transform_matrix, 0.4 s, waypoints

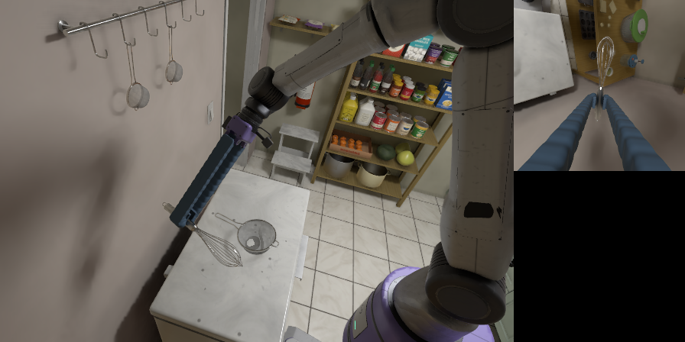R 712 156 507, 23 61 -76, 2 78 63, 19. Camera 376 520 1112, 28 -70 -66, -88 -46 12
matrix: -0.973 0.020 0.229 0.712 0.159 0.777 0.610 0.156 -0.166 0.630 -0.759 0.507; gripper: 0.019

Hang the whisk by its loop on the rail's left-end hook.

matrix: -0.947 0.025 0.319 0.721 0.265 0.617 0.741 0.164 -0.179 0.786 -0.591 0.608; gripper: 0.000
